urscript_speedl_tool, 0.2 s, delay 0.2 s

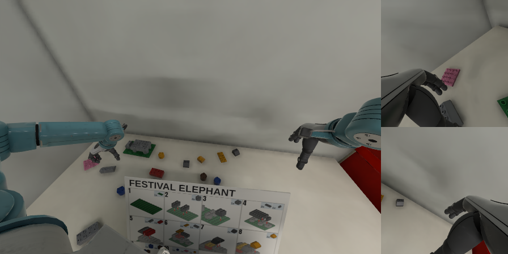R 344 326 263, 0 100 0, 40 0 92, 96, tips 15 -12 123, 21 106 124, 4 106 125. L -407 528 375, 0 100 1, 100 0 9, 76, tips 15 -2 124, 24 -92 126, 6 -92 125. Base. Camera 586, 0 65 76, 100 0 0

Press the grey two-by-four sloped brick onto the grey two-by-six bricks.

speedl(in_tool([0.000, 0.000, 0.000, 0.00, 0.00, 0.00]), a=5) # right
rq_move(0) # right
set_thumb([0.000, 0.000, 0.000]) # right
set_index([0.000, 0.000, 0.000]) # right
set_middle([0.000, 0.000, 0.000]) # right
speedl(in_tool([-0.021, -0.011, 0.015, 0.00, 0.01, -0.03]), a=5) # left
rq_move(54) # left
set_thumb([0.000, 0.000, 0.000]) # left
set_index([0.000, 0.000, 0.000]) # left
set_middle([0.000, 0.000, 0.000]) # left
set_base([0.000, 0.000, 0.00])
